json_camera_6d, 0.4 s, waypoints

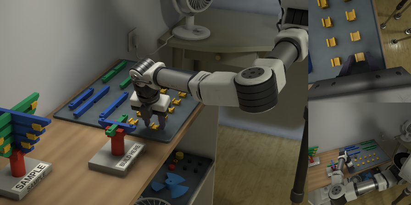R 2 65 1588, 14 67 73, 92 19 -34, 40. Base. Camera 814, 1 -89 -46
{"arm": {"position": [0.002, 0.065, 1.588], "rotation": [0.367, -0.721, 0.588, 0.920, 0.189, -0.342], "gripper": 0.040}, "base": [0.000, 0.000, 0.000]}

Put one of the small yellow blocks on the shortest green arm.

{"arm": {"position": [0.003, 0.070, 1.591], "rotation": [0.367, -0.720, 0.588, 0.920, 0.189, -0.343], "gripper": 0.040}, "base": [0.000, 0.000, 0.000]}
